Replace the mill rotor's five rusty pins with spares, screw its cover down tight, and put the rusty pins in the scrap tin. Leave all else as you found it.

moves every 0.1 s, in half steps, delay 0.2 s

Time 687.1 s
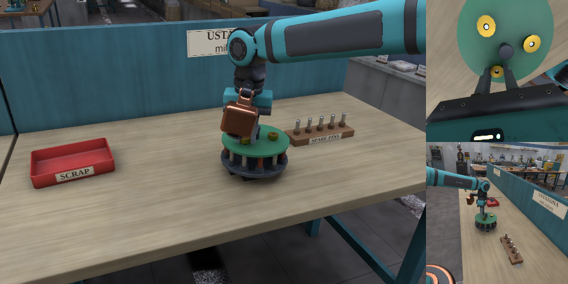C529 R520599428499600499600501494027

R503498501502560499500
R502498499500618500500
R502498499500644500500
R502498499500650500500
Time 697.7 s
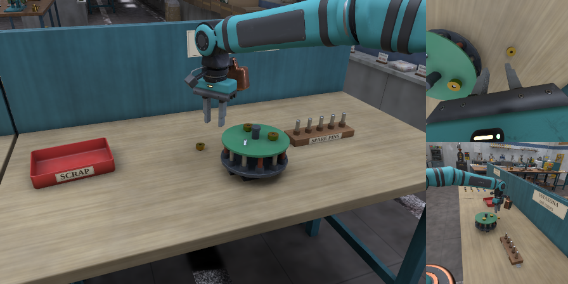C529 R501601458500600500415500553035

R579464462500650500500
R578478463500646500500
R572496466500638500500
R554512473498616501500
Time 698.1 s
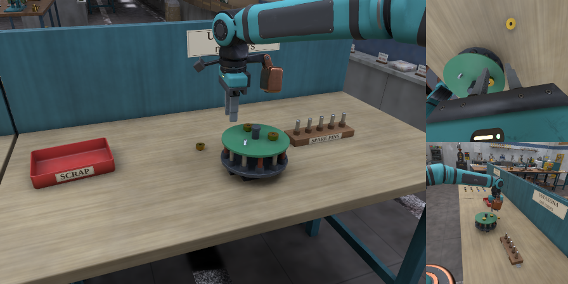C529 R514593453500600500488500599035

R534524483500590500500
R518534491499556498500
R506536495
R503530496
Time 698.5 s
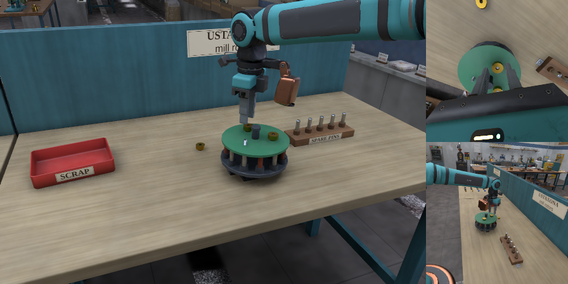C529 R523594448499600500552500585035

R501518497
hold
hold
hold
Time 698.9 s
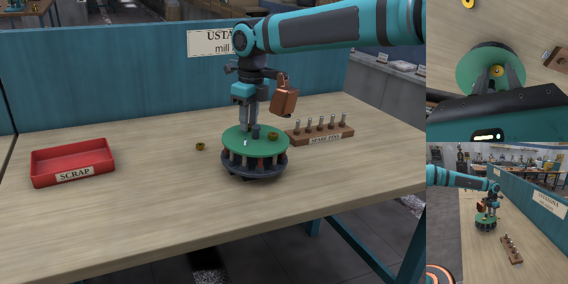C529 R524599448500600500562500578035

hold
R502498499501500502465
hold
hold
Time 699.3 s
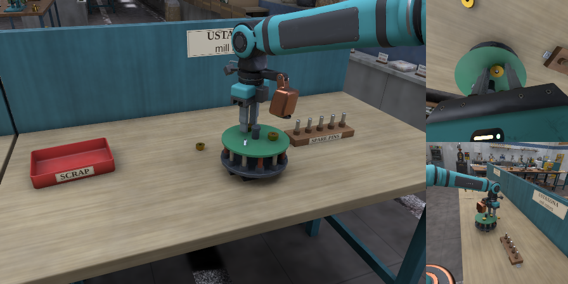C529 R524600448500600500562500578033

R502498499500500500500
R501498497500474500500
R501498497500430500500
R501498497500386500500
R501498497500358500500
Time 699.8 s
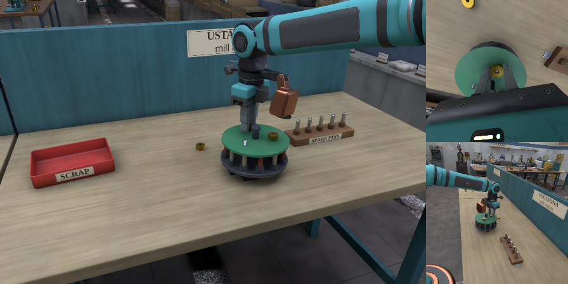C529 R524600448500600500561500579026

R501498497500348500500
R501498497500344500500
R501498497500342500500
R501498497500342500500
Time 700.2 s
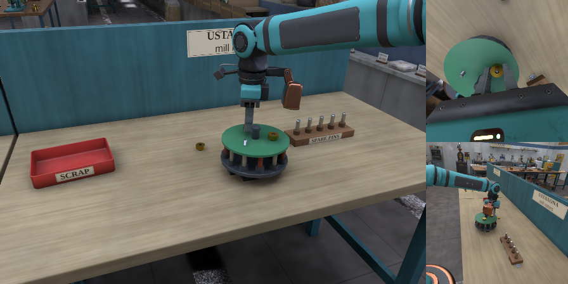C529 R524600448500600500501500600026

R501498497500342500500
R501498497500342500500
R501498497500342500500
R501498497500342500500
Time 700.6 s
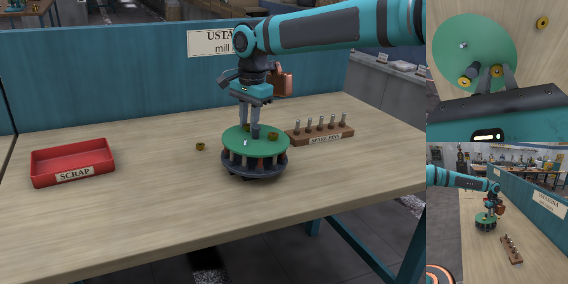C529 R524600448500600500426500568026

R501498497500342500500
R501498497500342500500
R501498497500342500500
R501498497501344502500
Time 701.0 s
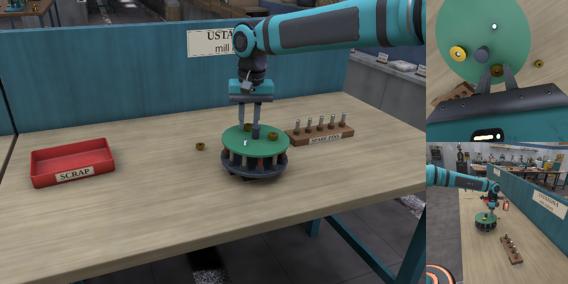C529 R524599448500600500400500491026

R501498497501344502500
R501498497501342502500
R501498497500342500500
R501498497500342500500
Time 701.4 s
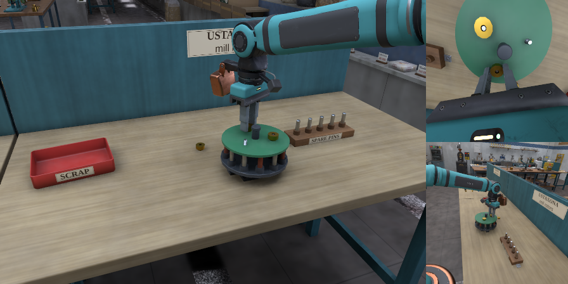C529 R524599448500600500440500420026

R501498497500342500500
R501498497500392500510
R501498497500482500507
R501498497500570500500
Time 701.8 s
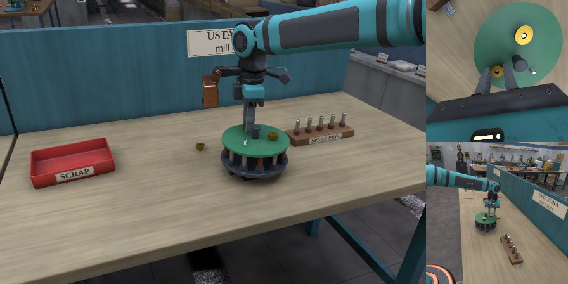C529 R524599448500600500520500402026

R502498499500626500500
R502498499500648500500
R502498499500656500500
R501498497500658500500
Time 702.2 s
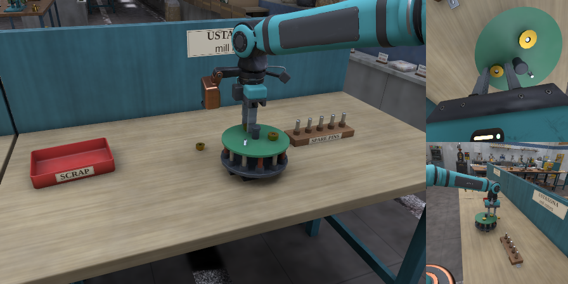C529 R524599448500600500512500401033

R501498497500658500500
R501498497502658499500
R501498497502658499500
R499498498502658499500
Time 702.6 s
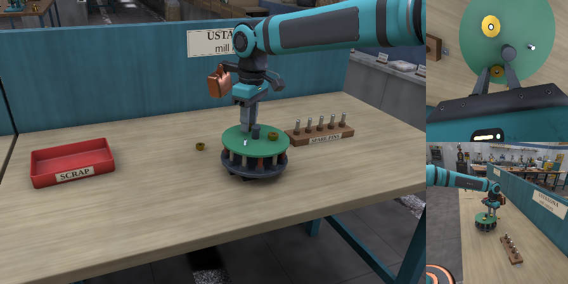C529 R524600448500600499435499424033

R499498498500658500500
R499498498500656500500
R502498499500656500500
R502496499500658500500
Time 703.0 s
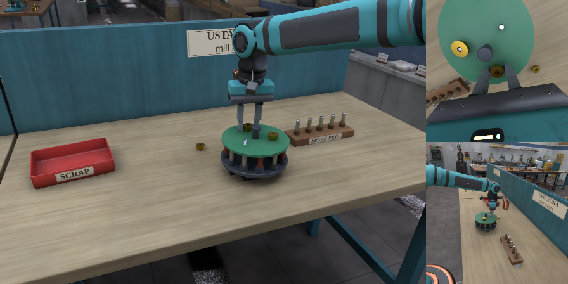C529 R524600448500600500400500497033

R501496497500658500500
R501496497500658500500
R501498497500658500500
R502498499498658501500
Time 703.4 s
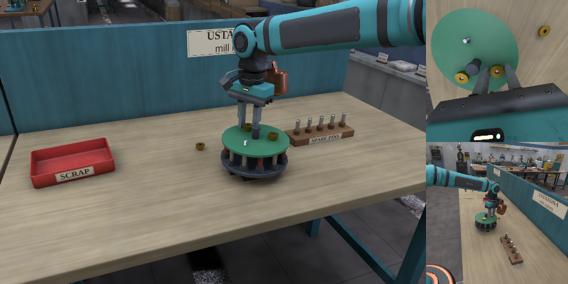C529 R524600448500600500424500565033

R502498499498658501500
R500498500498658501500
R499498498499608498467
R499498498499520498500
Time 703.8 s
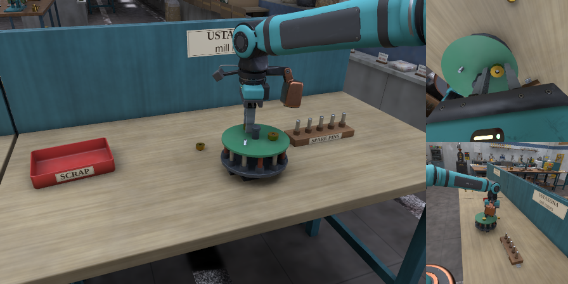C529 R524600448499600500508500600033

R501498497500434500500
R501498497500378500500
R501498497500354500500
R501498497500348500500
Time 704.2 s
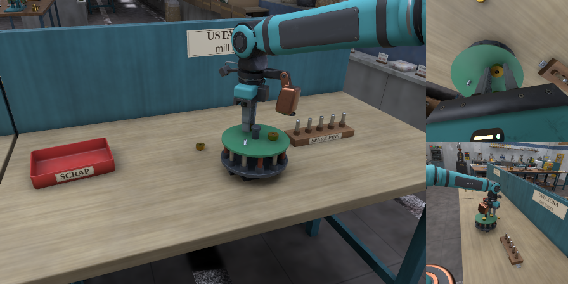C529 R524600448500600500539500592026

R501498497500348500500
R501498497500348500500
R501498497500348500500
R501498497500346500500
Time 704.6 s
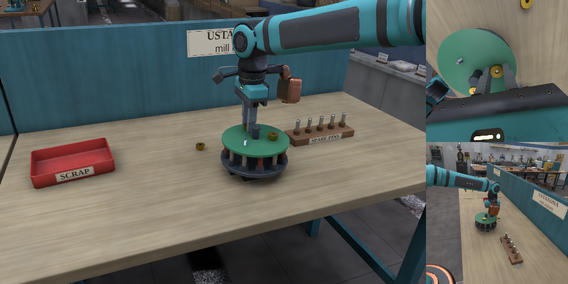C529 R524600448500600500463500593026

R501498497500346500500
R501498497500346500500
R501498497500346500500
R501498497501348502500
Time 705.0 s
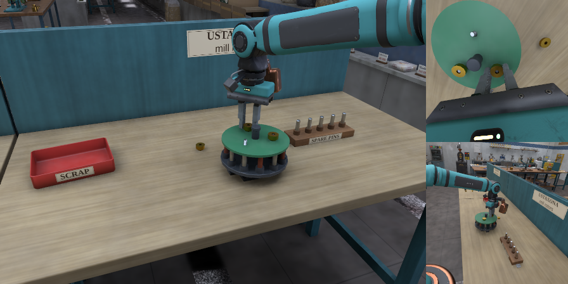C529 R524599448500600500407500537026

R501498497501348502500
R501498497501348502500
R501498497500346500500
R501498497500346500500
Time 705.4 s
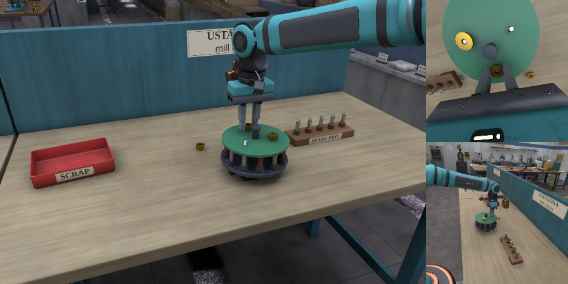C529 R524599448500600500405500468026

R501498497500346500500
R501498497500346500500
R501498497500346500500
R501498497500348500500
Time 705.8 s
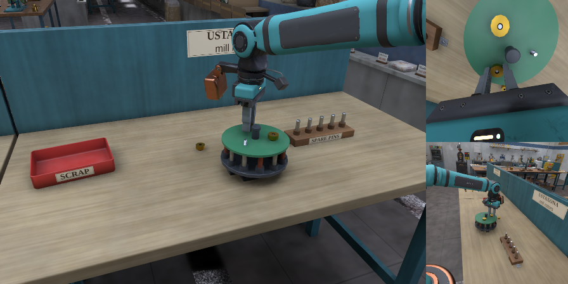C529 R524599448500600500468500405026

R501498497500348500500
R501498497500348500500
R501498497500346500500
R501498497500346500500
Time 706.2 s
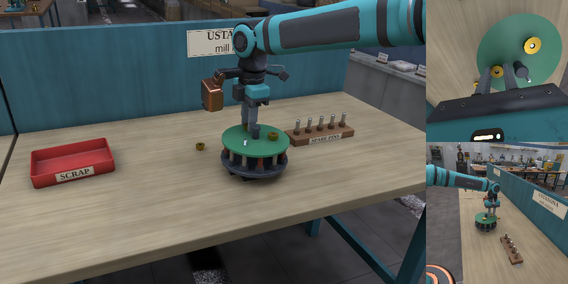C529 R524599448500600500547500412026

R501498497500346500500
R501498497500346500500
R501498497500352500500
R501498497500388500500
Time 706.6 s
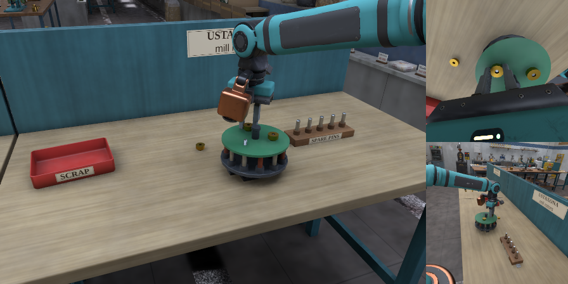C529 R524599448500600500593500464025

R501498497500432500500
hold
hold
hold
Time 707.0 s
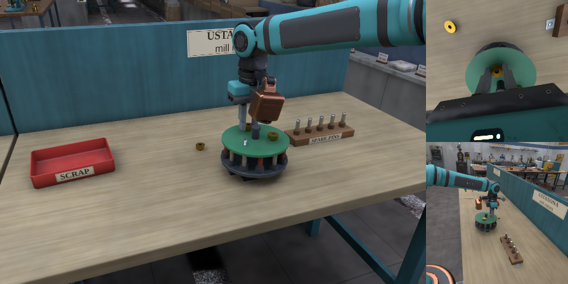C529 R524599448500600500592500538025

hold
R501498497500546500510
R501498497500590500508
R499498498500630500500
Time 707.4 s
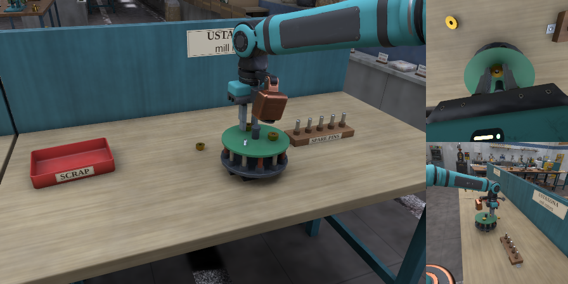C529 R524599448500600500591500542025

R500498500500646500500
R500498500500652500500
R502498499500654500500
R501498497500654500500
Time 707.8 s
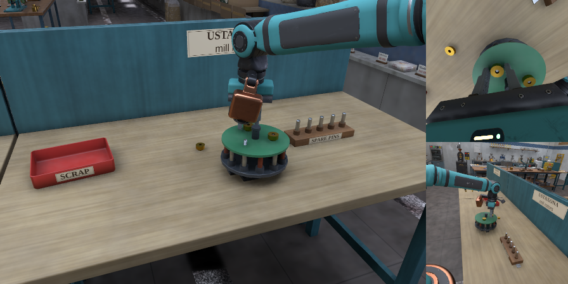C529 R524599448500600500598500480033

R501498497500652500500
R501498497500652500500
R502498499500652500500
R502498499501654502500
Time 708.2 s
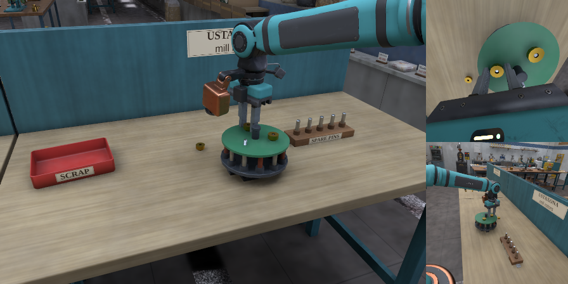C529 R524599448500600500552500415033

R502498499501654502500
R501498497500654500500
R501496497500652500500
R501498497500652500500
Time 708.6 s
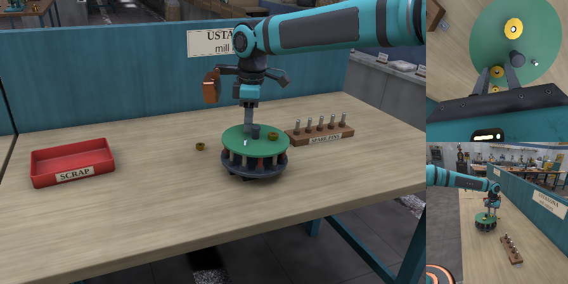C529 R524600448500600500474500404033

R501498497500652500500
R501498497500654500500
R501498497500654500500
R501498497499654498500
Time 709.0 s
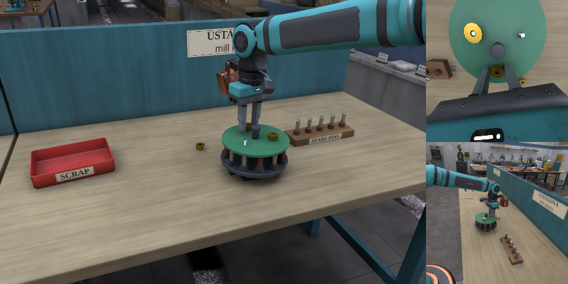C529 R524600448499600500412499453033

R501498497499652498500
R500498500499652498500
R500498500500652500500
R502498499500654500500
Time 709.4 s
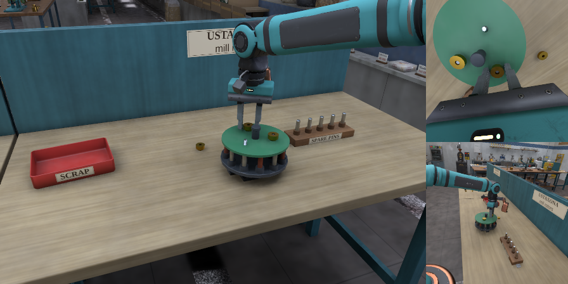C529 R524600448499600499402500522033

R501498497500654500500
R501496497499654498500
R499498498499652498500
R499498498499652498500
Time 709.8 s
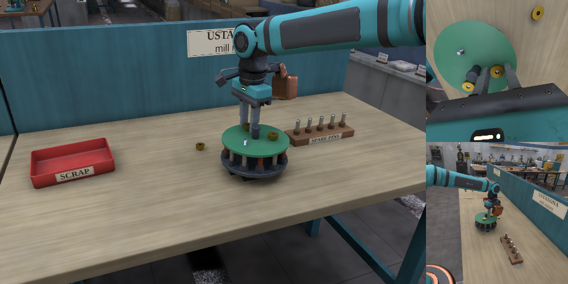C529 R524600448499600500458500591033

R501498497500652500500
R502498499500612500467
R502496499500528500500
R501498497500442500500
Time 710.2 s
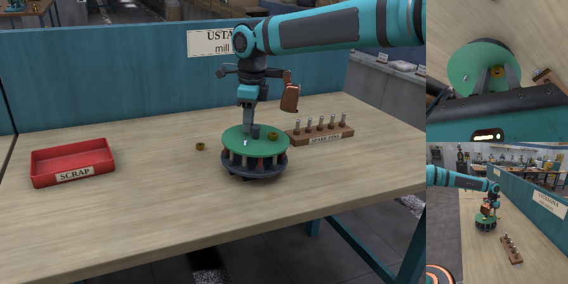C529 R524600448500600500537500593032

R501496497500382500500
R501496497500356500500
R501496497500348500500
R501496497500348500500
